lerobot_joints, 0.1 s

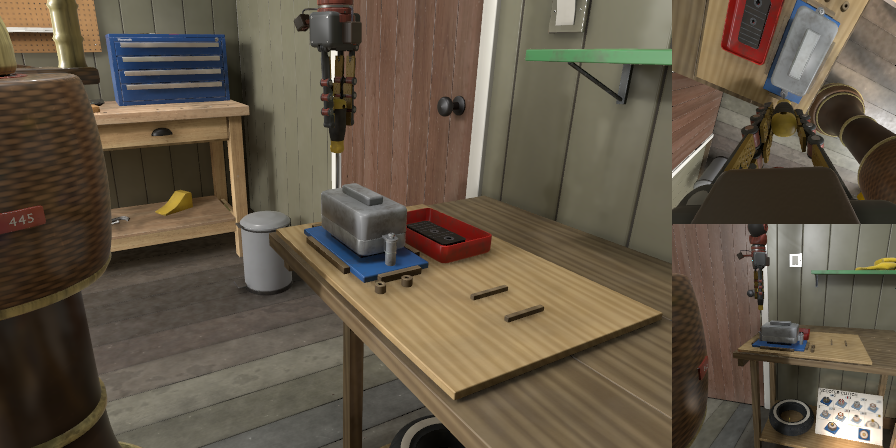R joints -60 22 34 84 0 39 54, 326 523 253, 0 1 -100, 10 -100 -1, 31. Torso joints 396. Base. Camera 956 -169 377, -63 69 -34, 74 67 0
{"j1.pos": -60.4, "j2.pos": 22.4, "j3.pos": 33.6, "j4.pos": 84.0, "j5.pos": 0.4, "j6.pos": 39.3, "j7.pos": 54.4, "grip.pos": 23, "t1.pos": 396.3, "forward.pos": 0.0, "left.pos": 0.0, "turn_left.pos": 0.0}

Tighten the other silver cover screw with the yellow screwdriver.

{"j1.pos": -60.2, "j2.pos": 20.2, "j3.pos": 32.2, "j4.pos": 84.5, "j5.pos": 0.5, "j6.pos": 42.6, "j7.pos": 40.7, "grip.pos": 16, "t1.pos": 396.5, "forward.pos": 0.1, "left.pos": 0.0, "turn_left.pos": 0.0}
